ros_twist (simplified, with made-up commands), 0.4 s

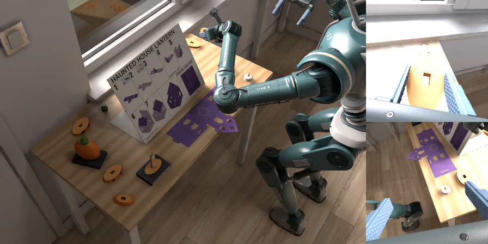R 346 -70 281, 5 80 -60, 99 -9 -5, 110. L 600 124 187, 76 -29 -58, -37 -93 0, 50. Base. Camera -186 1181 1139, 43 -49 -76, -75 -66 1

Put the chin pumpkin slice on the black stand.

right_twist: {linear: {x: 0.000, y: 0.000, z: 0.000}, angular: {x: 0.00, y: 0.00, z: 0.00}}
right_gripper: {position: 0.110}
left_twist: {linear: {x: -0.079, y: 0.305, z: 0.133}, angular: {x: 0.02, y: 0.01, z: 1.13}}
left_gripper: {position: 0.045}
cmd_vel: {linear: {x: 0.000, y: 0.000}, angular: {z: 0.000}}
